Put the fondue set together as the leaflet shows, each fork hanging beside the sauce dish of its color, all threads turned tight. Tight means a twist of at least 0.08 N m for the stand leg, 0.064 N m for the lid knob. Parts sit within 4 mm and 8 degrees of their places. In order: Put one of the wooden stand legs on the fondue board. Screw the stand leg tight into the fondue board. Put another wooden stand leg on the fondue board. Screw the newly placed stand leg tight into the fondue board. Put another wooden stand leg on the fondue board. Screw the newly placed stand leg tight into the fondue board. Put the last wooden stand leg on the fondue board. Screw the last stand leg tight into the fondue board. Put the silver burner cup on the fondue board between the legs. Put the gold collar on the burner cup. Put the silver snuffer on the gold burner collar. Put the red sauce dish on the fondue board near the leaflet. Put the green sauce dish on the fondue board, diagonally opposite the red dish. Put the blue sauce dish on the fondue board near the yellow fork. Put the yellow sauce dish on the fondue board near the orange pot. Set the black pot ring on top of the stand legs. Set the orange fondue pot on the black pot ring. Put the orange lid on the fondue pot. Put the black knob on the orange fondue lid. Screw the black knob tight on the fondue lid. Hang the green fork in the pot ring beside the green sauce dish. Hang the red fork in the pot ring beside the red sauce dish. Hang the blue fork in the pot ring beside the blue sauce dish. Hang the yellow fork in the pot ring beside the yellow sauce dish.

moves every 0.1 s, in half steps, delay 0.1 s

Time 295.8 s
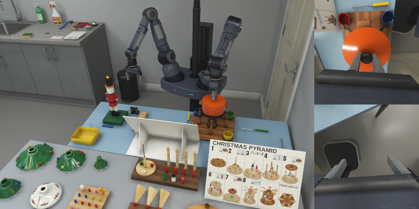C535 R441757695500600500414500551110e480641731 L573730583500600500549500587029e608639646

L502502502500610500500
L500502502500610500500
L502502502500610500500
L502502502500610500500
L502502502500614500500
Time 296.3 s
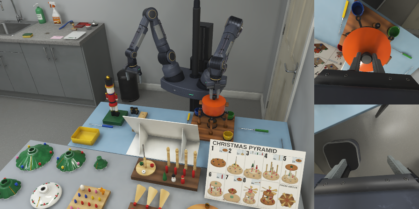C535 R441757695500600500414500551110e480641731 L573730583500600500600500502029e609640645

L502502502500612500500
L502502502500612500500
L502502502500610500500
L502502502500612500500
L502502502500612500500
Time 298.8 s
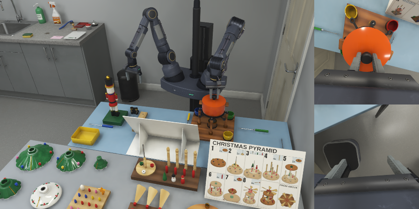C535 R441757695500600500414500551110e480641731 L573730583500600500401500510029e612641644

L502500502500516500500
L502500502500512500500
L502500502500508500500
hold
hold
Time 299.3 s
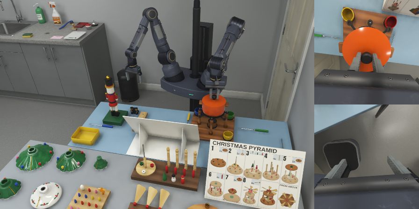C535 R441757695500600500414500551110e480641731 L573730583500600500402500521029e612641644

L500500502500500500510
hold
hold
hold
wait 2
L502500502498494500500
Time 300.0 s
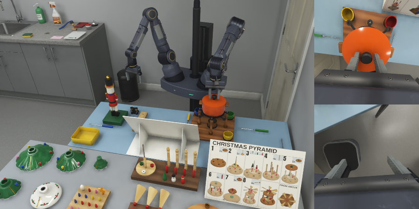C535 R441757695500600500414500551110e480641731 L573730583500600500402500522039e612641644

L502500502498468500500
L500498502500438500500
L500498502500422500500e490498502
L500498502500422500500
L500498502500422500500
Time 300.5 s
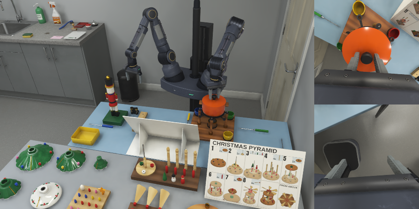C535 R441757695500600500414500551110e480641731 L573730583500600500403500475039e611641644

L502500502500426500461
L502500502500454500500
hold
hold
hold
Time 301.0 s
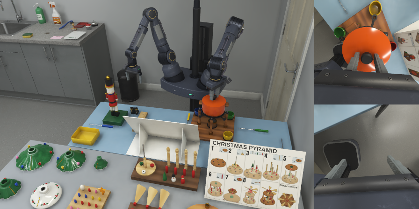C535 R441757695500600500414500551110e480641731 L573730583500600500422500437039e610640644

hold
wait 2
L500500502500516500500
L500502502500532500500
L500502502500540500500
L502502502500542500500
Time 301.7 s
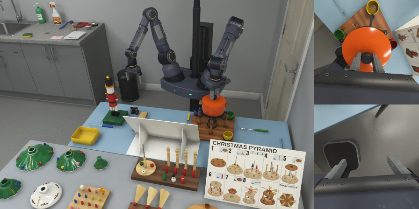C535 R441757695500600500414500551110e480641731 L573730583500600500415500447029e610640644

L502502502500542500500
L500502502500536500500
L500502502500524500500
hold
hold
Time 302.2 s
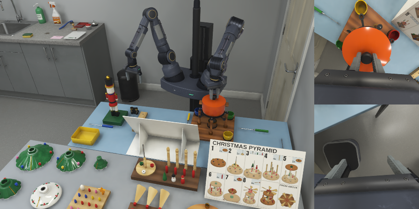C535 R441757695500600500414500551110e480641731 L573730583500600500403500475029e611641644

L502500502500500500500
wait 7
L502498502500500500517
hold
hold
hold
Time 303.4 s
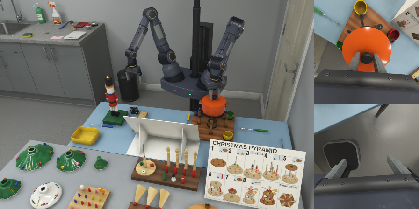C535 R441757695500600500414500551110e480641731 L573730583500600500403500477043e611641644

hold
L500492502500494500500
L500482502500482500500
L500468502500474500500
L502454502500468502500
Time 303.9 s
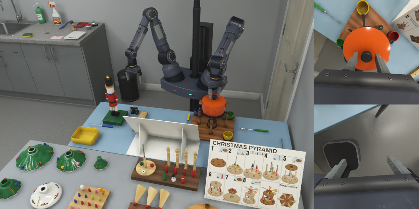C535 R441757695500600500414500551110e480641731 L573727583500600500405501468046e611640645

L510448500502472502500
L522448499504478501485
L542466495505482503500
L563492490505482505500
L581526488508480506500
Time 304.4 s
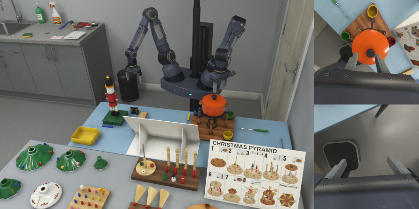C535 R441757695500600500414500551110e480641731 L578716582498600503414500449046e615640648

L593556485510474506500
L597576484510470506500
L595588483508470508500
L589590484508470508500
L587592485508470508500
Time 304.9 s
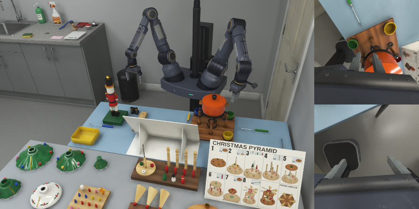C535 R441757695500600500414500551110e480641731 L602732577490599510429500429031e613641643

L587594485506470509500
L587594485504470509500
L585592485504470509500
L589594484505468511500
L586586483504470509500
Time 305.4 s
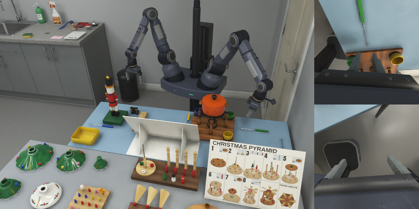C535 R441757695500600500414500551110e480641731 L628761572476596512455500411031e612652620

L586576483502472510500
L569550487502478508500e537564457
L551524491501486504500
L527506494498492502500
hold
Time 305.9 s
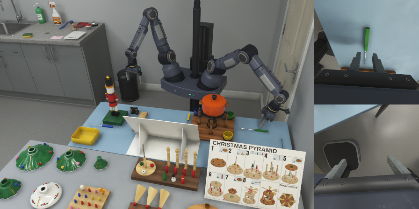C535 R442757695500600500414500551110e480641731 L647776568467594509474500404031e622670605

hold
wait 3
L498498502
hold
hold
L498500502
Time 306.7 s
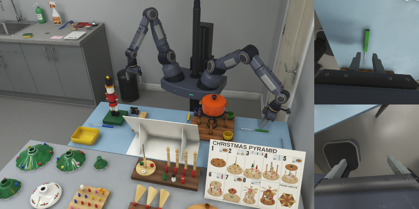C535 R442757695500600500414500551110e480641731 L647776568467594508475500403031e623671605

L497512503
L493528506502500500500
L492542508
L491550506
L493540506
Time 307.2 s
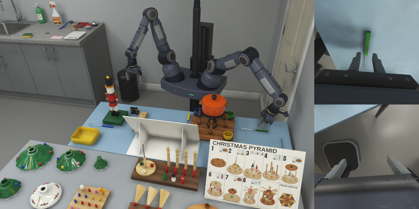C535 R442757695500600500414500551110e480641731 L646781569467594509475501403031e624673603

L495524503498500500470
L497512503
hold
L500498502500500498500
hold
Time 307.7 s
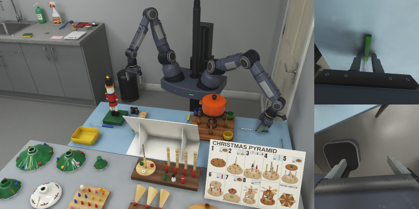C535 R442757695500600500414500551110e480641731 L644788569467594509475500403020e625677601

hold
L500496502
L500486502500498500500
L500470500500490500500
L498454500500468498500
